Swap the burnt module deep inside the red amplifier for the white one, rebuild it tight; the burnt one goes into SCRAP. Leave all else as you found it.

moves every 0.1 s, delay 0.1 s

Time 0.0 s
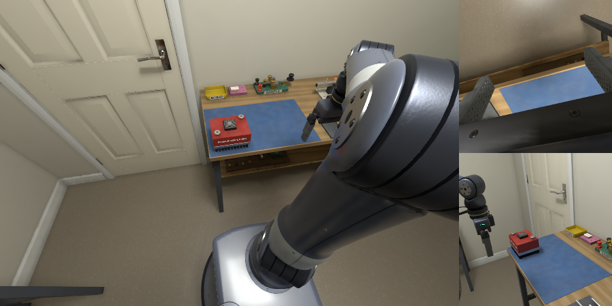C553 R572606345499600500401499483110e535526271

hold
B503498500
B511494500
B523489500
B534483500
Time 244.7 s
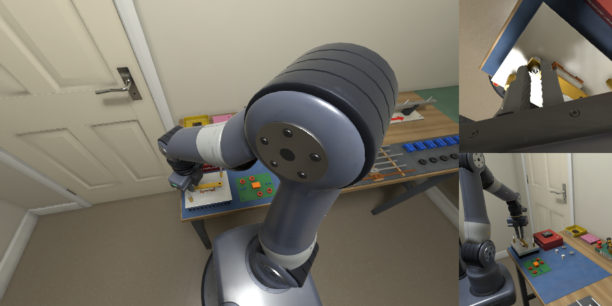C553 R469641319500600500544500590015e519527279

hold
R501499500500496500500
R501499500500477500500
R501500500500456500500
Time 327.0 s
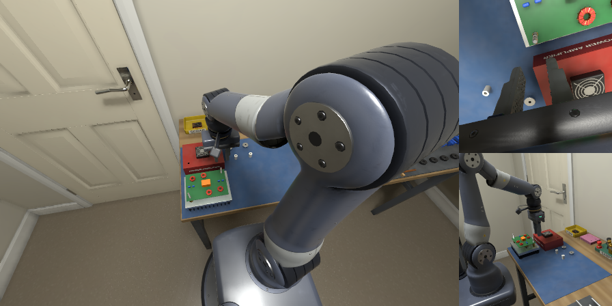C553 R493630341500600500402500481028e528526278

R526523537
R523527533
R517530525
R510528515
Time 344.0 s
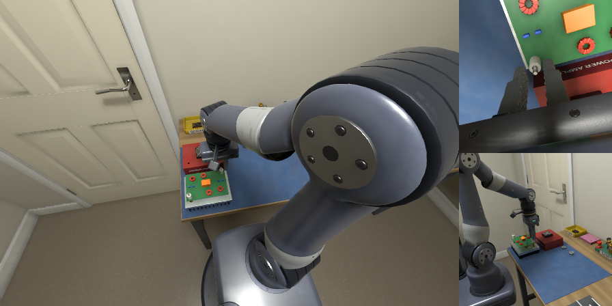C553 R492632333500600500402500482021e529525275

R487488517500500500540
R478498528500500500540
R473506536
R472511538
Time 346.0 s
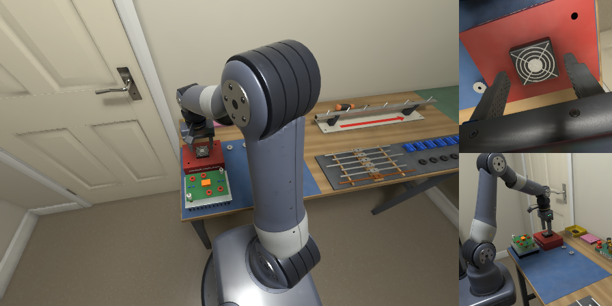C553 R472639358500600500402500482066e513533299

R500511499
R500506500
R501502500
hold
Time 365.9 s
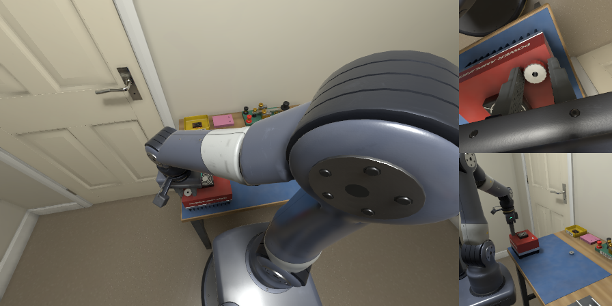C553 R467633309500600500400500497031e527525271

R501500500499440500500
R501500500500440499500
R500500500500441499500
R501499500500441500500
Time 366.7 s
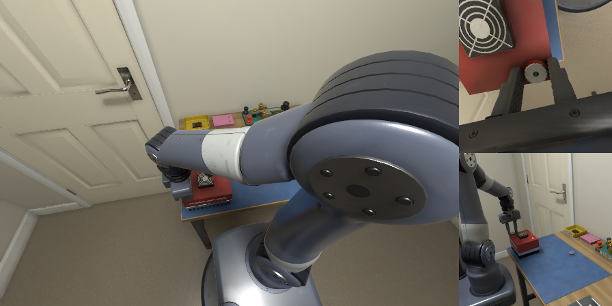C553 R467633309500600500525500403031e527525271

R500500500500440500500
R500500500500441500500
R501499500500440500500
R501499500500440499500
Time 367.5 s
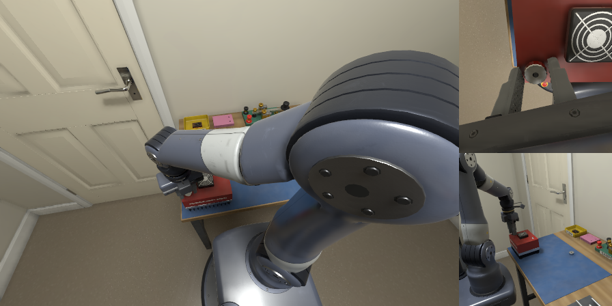C553 R467633309500600500584500554031e527525271

R500500500500487500500
hold
hold
R501500500500500500494
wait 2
R501500500500525500500
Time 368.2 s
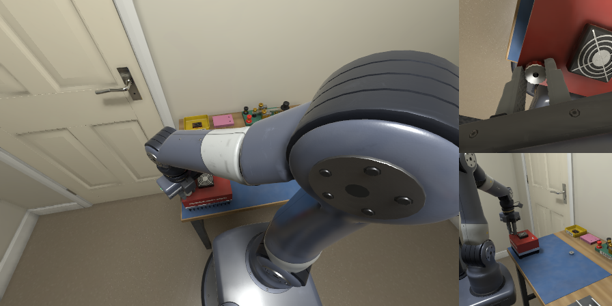C553 R467633309500600500571500571024e527525271

R501500501500550500500
R501500500500559501500
R501500500500560501500
R501500500500560501500
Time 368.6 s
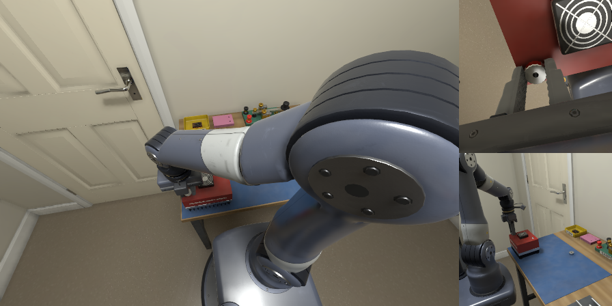C553 R467633309500600500600500509024e527525272

R500500500500560501500
R500500500500560501500
R500500500500560501500
R500500501500560501500
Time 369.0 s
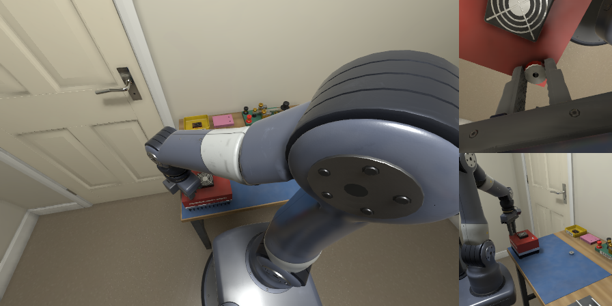C553 R467633309500600500569500428024e527525272

R500500501500560501500
R500500501501560501500
R500500501501561501500
R500500501501560501500
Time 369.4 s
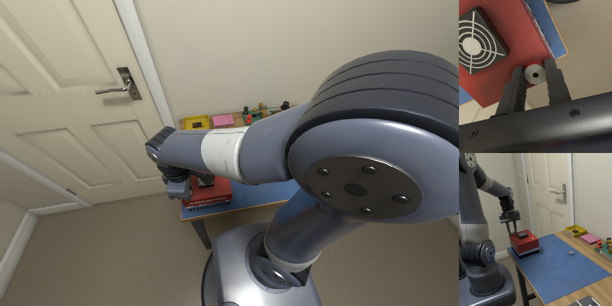C553 R467633309500600500486500401024e527525272

R500500501501559501500
R500500501501560501500
R500500501500560500500
R500500501500560500500
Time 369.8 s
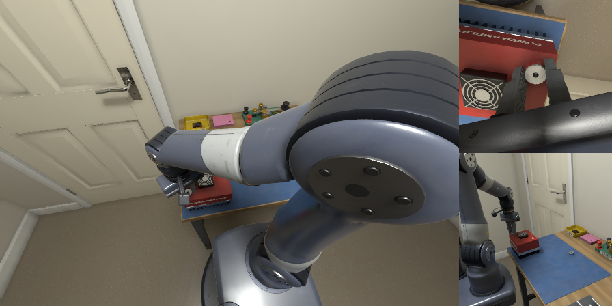C553 R467633309500600500414500449024e527525272

R500500501501560501500
R500500501501561501500
R501500502501560500500
R501500501501559500500
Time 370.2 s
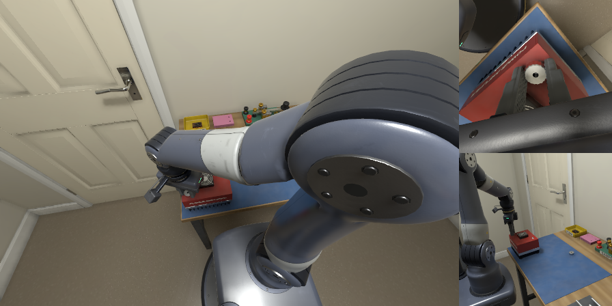C553 R467633309500600500406500535024e527525272

R501500501501561501500
R501500501501561501500
R501500501500560501500
R501500501500560500500
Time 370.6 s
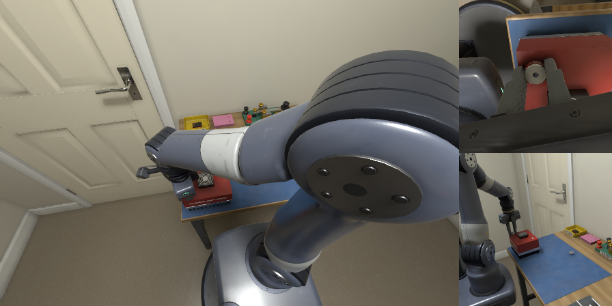C553 R467633309500600500469500595024e527525272

R501500501501556500510
R501499501501535500507
hold
R501500500500502500500
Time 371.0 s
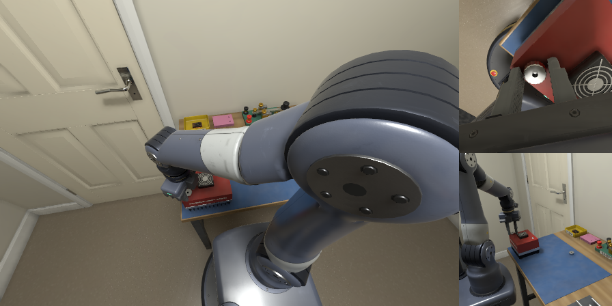C553 R467633309500600500532500595031e527525272

hold
hold
hold
R501499500500475500500
R501499500500450500500
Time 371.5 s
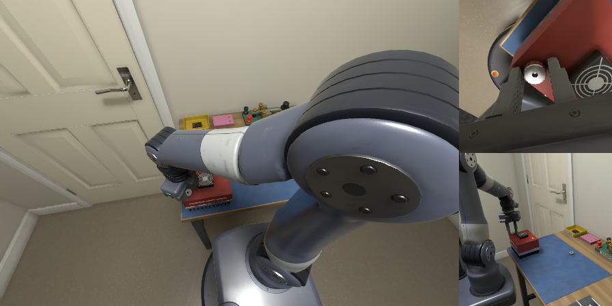C553 R467633309500600500529500596031e527525272

R501500500500441500500
R500500500500440500500
R500500500500440500500
R501500500500440499500
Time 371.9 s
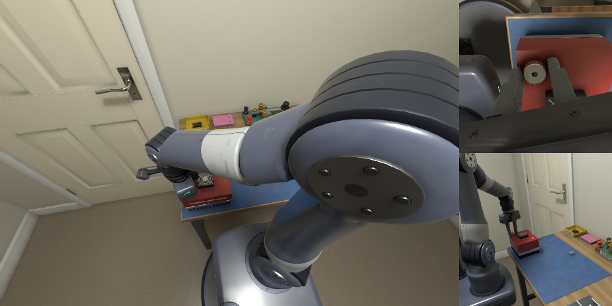C553 R467633309500600500445500583031e527525272

R501499500500440499500
R501499500499439500500
R501500500499440500500
R501500500500441500500
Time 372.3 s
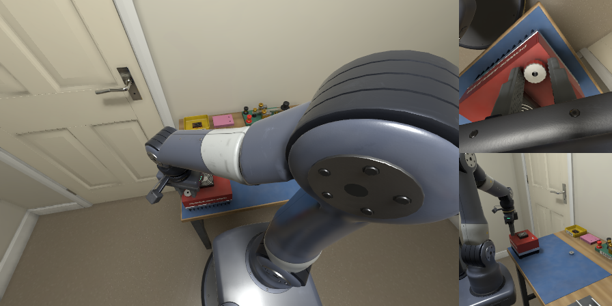C553 R467633309500600500402500519031e527525272

R501500500500439500500
R501499500500439499500
R501500500500440499500
R500500500500440500500
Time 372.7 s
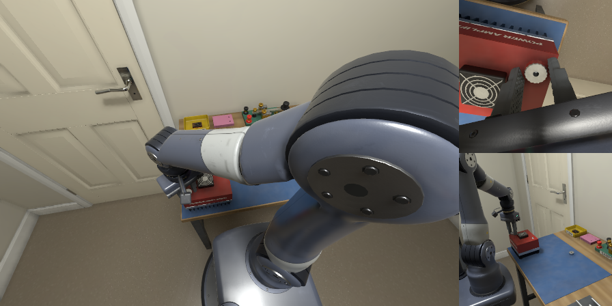C553 R467633309500600500431500427031e527525272

R500500500500441500500
R501499500500440500500
R501499500500439500500
R501500500500440499500
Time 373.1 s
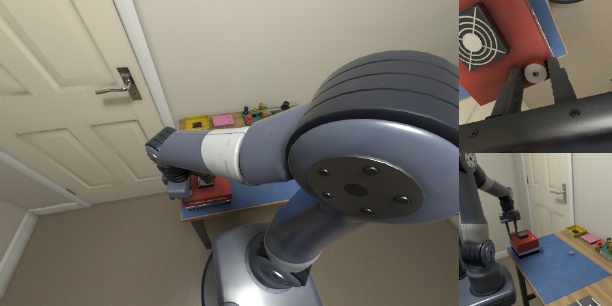C553 R467633309500600500514500401031e527525272

R501500501500441499500
R501499501500440500500
R501499500500440500500
R501500500500441500500
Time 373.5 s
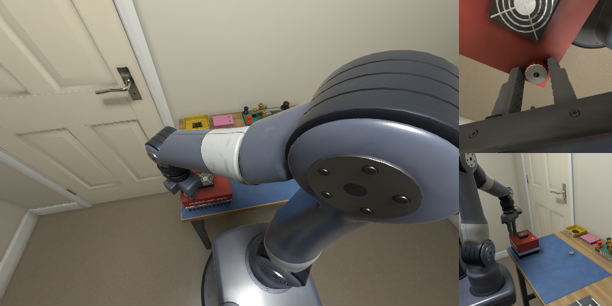C553 R467633309500600500586500449031e527525272

R500500500500440500500
R500500500500440500500
R501500500500440499500
R501500500500444499488
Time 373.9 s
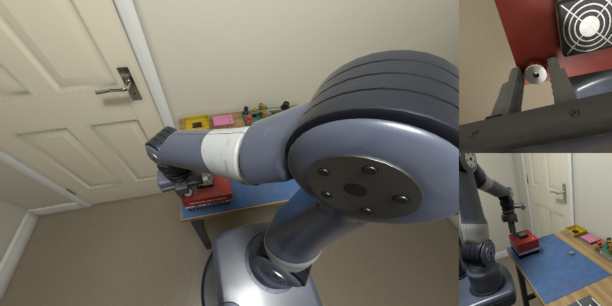C553 R467633309500600500594500535031e527525272

R501499500500465500500
R501499500500487500500
hold
R501499500500500500494
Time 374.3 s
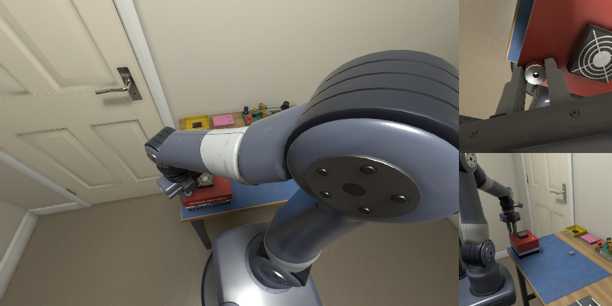C553 R467633309500600500571500571025e527525272

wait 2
R501499500500525501500
R501499500500550501500
R501499500500560500500
R501499500500560500500
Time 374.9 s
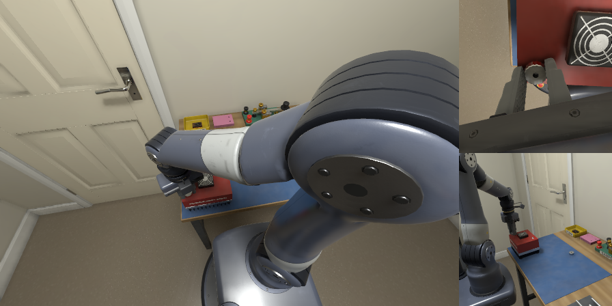C553 R467633309500600500591500541025e527525272

R501499500500560501500
R501499500500559501500
R500499500500560501500
R500499500500561501500
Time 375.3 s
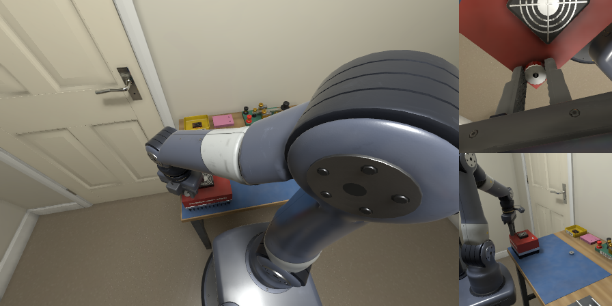C553 R467633309500600500594500465025e527525272

R500499500500560501500
R500499500501560501500
R500499501501560501500
R500499501500560501500
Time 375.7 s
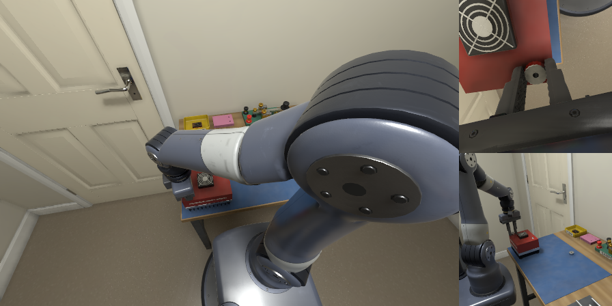C553 R468633309500600500531500405025e527525272

R500499501500560501500
R500499501501560501500
R500499501501561501500
R500499501500561500500
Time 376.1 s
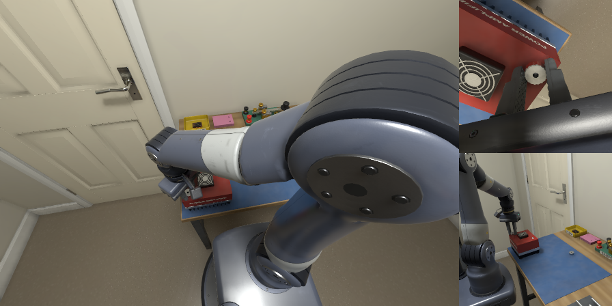C553 R468633309500600500436500423025e527525272

R500499501500560500500
R500499501501560501500
R500499502501560501500
R500499502501561501500
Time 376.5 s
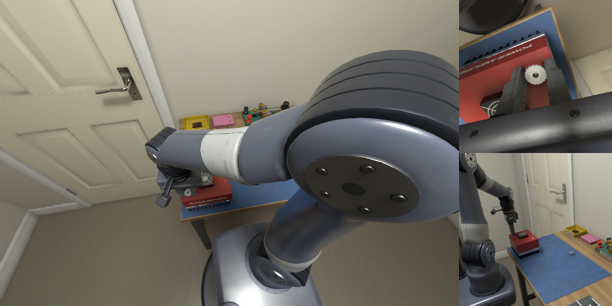C553 R467633308500600500400500502025e527525272

R501499502501560500500
R501499501501559500500
R501499501501560501500
R501499501501560501500
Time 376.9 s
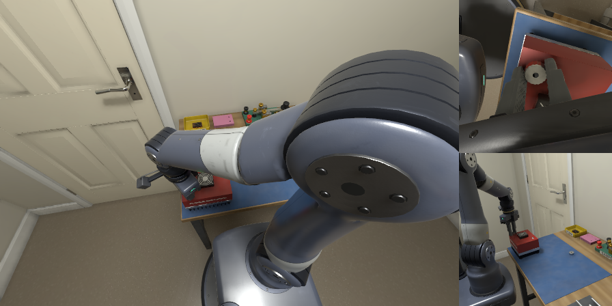C553 R467633309500600500431500572025e526525272

R501499501501560501500
R501499501500556500510
R501499501500535500506
R501500500501513500500
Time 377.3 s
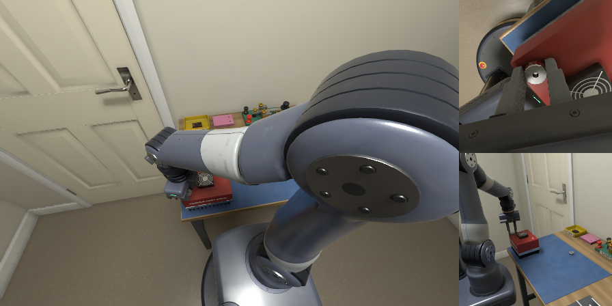C553 R467633309500600500522500597030e526525272

R501500500
hold
hold
R501500500500475500500
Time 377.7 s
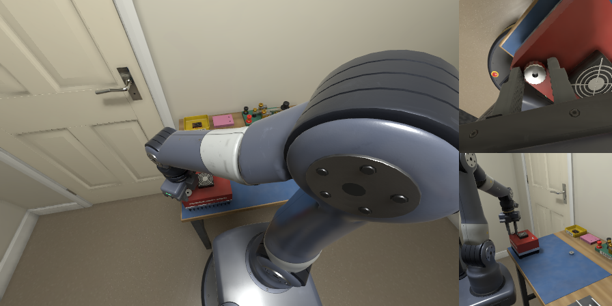C553 R467633309500600500534500594031e526525272

R501500500499450500500
R501499500499440500500
R501499500500440500500
R501500500500440500500
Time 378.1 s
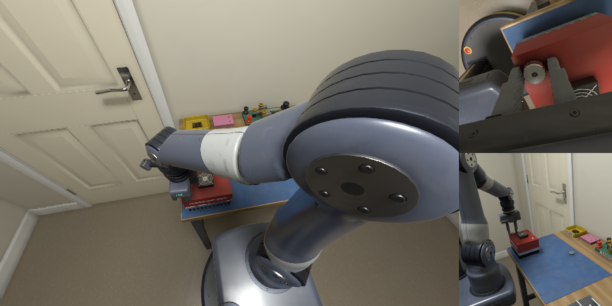C553 R467633309500600500487500599031e526525272

R501500500500440500500
R500500500500440500500
R501499500500440499500
R501500500500440499500
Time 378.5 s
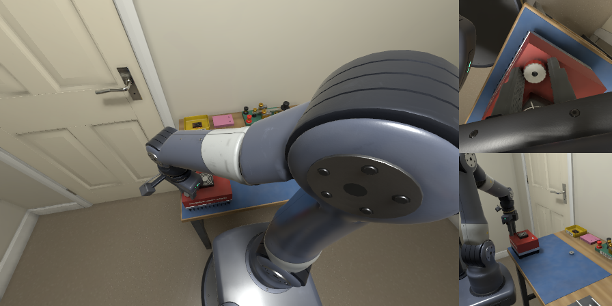C553 R467633309500600500414500551031e527525272

R501500500500439500500
R501500500500440500500
R501499500500440500500
R500499500500440499500
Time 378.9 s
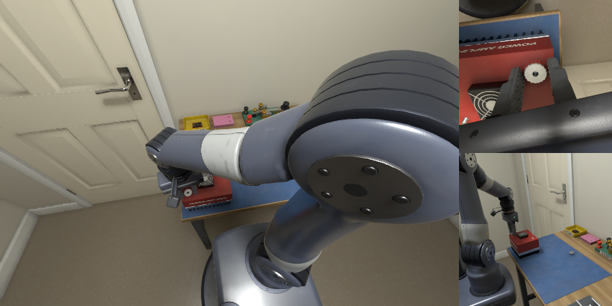C553 R467633309500600500411500454031e527525272

R501500500500441499500
R501500500500440499500
R501500500500440500500
R500499500499440500500
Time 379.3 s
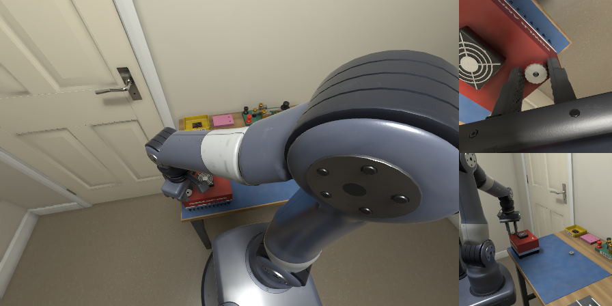C553 R467633309500600500469500405031e527525272

R501499500500440499500
R501500500500440500500
R501500500500439500500
R501500501500440500500
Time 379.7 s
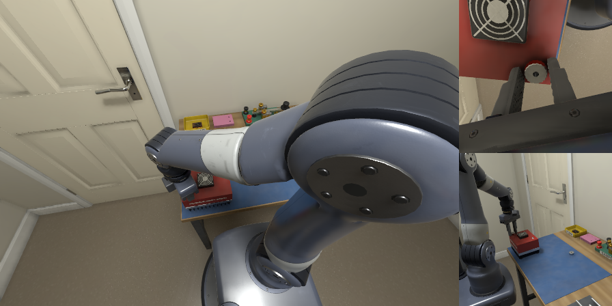C553 R467633309500600500564500423031e527525272

R500499500500441500500
R500499500500441499500
R501500500500440499500
R501500500500440500500
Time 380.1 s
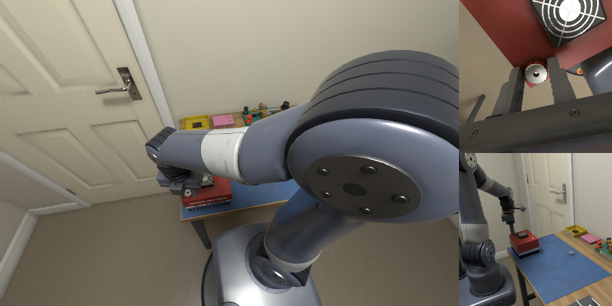C553 R467633309500600500600500503031e526525272

R501499500500444500488
R501499500500465500500
hold
R501500500500498500500
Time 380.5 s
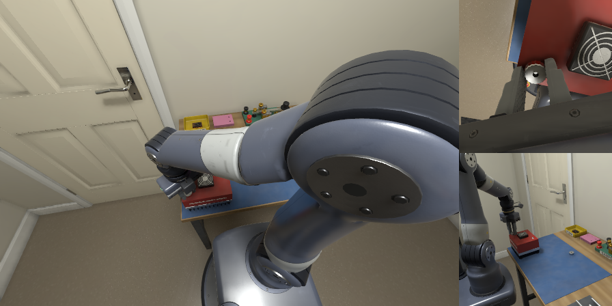C553 R467633309500600500574500568025e527525272

hold
hold
R501500500500525500500
R501500500500550501500
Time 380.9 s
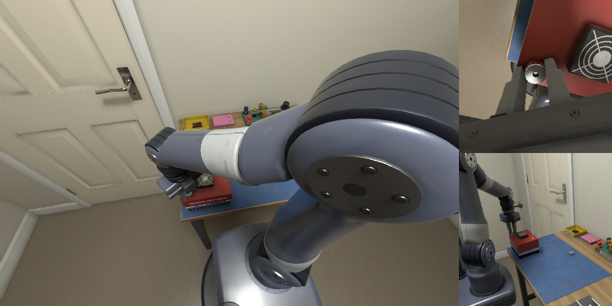C553 R467633309500600500570500571024e527525272

R501500500500559501500
R501500500500560500500
R500500500500560500500
R500500500500560501500
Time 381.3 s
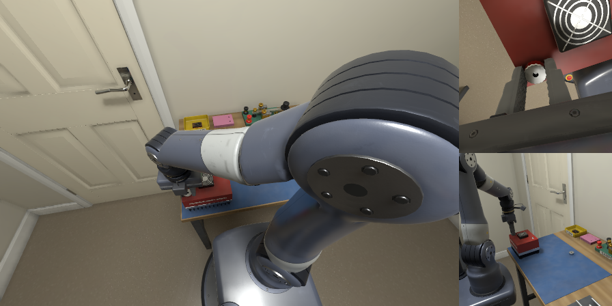C553 R467633309500600500600500510024e527525272

R500500500500560501500
R500500501500560501500
R500500501500561501500
R500500501500561501500
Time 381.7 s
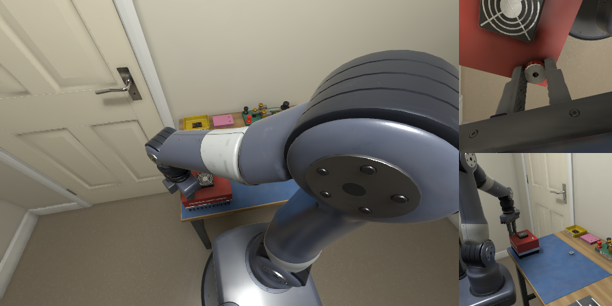C553 R467633309500600500561500421024e526525272

R500500501501560501500
R500500501501560501500
R500500501501561501500
R500500501500561501500
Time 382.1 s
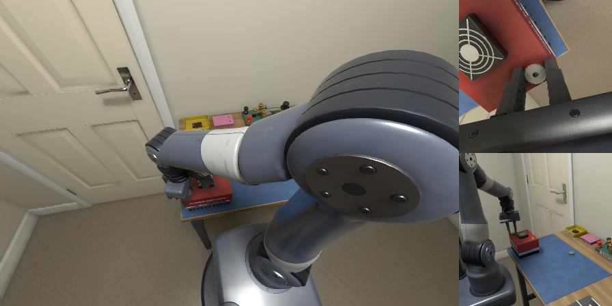C553 R467633309500600500487500401024e526525272

R500500501500560501500
R500500501501561500500
R500500501501560500500
R500500501501560501500
